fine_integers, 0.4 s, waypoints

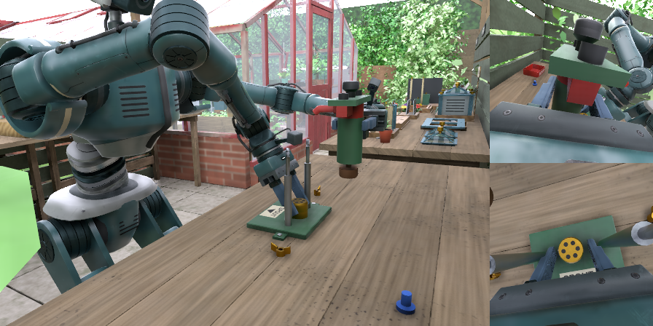R 429 98 836, 51 0 -86, 0 -100 0, 57. L 515 189 1005, -2 -100 1, -100 2 -1, 54. Base. Camera 711 -589 1118, -50 83 -24, 86 51 -4
42885,9850,83569,-30291,0,-8330,5674,51489,18895,100536,11901,-12185,12067,5364,0,0,0

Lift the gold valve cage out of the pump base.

42794,9823,83584,-30242,19,-8241,3274,51404,18853,100885,11828,-12116,12118,4371,-57,-9,0
